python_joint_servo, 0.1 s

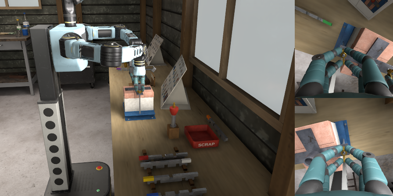R joints 89 50 -96 116 87 -85 166, 422 -168 183, 0 -1 -100, -18 -98 1, 4, tips 19 -10 131, 19 10 131, -19 11 131, -19 -9 131. L joints 90 20 -96 101 88 -84 -165, 421 7 183, 1 -1 -100, 40 -92 1, 4, tips 19 8 131, 19 -11 131, -19 -10 131, -19 10 131. Torso joints 751. Base. Camera 274 -1536 677, 13 92 -37, 99 -14 0
right.servo_j([1.559, 0.873, -1.667, 2.016, 1.511, -1.490, 2.900])
right.gripper.move(0.004)
right.move_thumb(0.019, -0.010, 0.131)
right.move_index(0.019, 0.010, 0.131)
right.move_middle(-0.019, 0.011, 0.131)
right.move_ring(-0.019, -0.009, 0.131)
left.servo_j([1.569, 0.351, -1.674, 1.757, 1.536, -1.459, -2.888])
left.gripper.move(0.004)
left.move_thumb(0.019, 0.008, 0.131)
left.move_index(0.019, -0.011, 0.131)
left.move_middle(-0.019, -0.010, 0.131)
left.move_ring(-0.019, 0.010, 0.131)
torso.move(0.751)
base.move(0.000, 0.000, 0.000)

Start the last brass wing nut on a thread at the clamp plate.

right.servo_j([1.587, 0.879, -1.656, 2.023, 1.541, -1.511, 2.713])
right.gripper.move(0.015)
right.move_thumb(0.019, -0.015, 0.131)
right.move_index(0.019, 0.016, 0.131)
right.move_middle(-0.019, 0.016, 0.131)
right.move_ring(-0.019, -0.016, 0.131)
left.servo_j([1.606, 0.351, -1.670, 1.763, 1.572, -1.471, -2.701])
left.gripper.move(0.016)
left.move_thumb(0.019, 0.016, 0.131)
left.move_index(0.019, -0.017, 0.131)
left.move_middle(-0.019, -0.016, 0.131)
left.move_ring(-0.019, 0.016, 0.131)
torso.move(0.750)
